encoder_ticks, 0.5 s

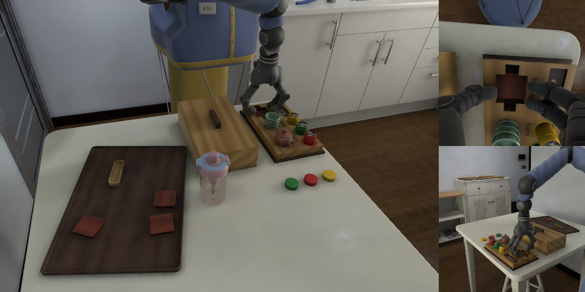R joints 112 18 -110 127 -67 8 109, 545 25 36, 1 1 -100, 3 100 1, 48, tips 0 -36 162, 15 34 161, -15 34 161. Torso joints 503. Camera 1389 -462 636, -73 29 -62, 34 94 3
3322,2250,796,3493,1284,2144,3289,48,0,-36,162,15,34,161,-15,34,161,503

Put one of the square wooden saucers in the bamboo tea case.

3356,2272,807,3498,1280,2183,3272,54,0,-38,162,15,38,165,-15,38,165,504
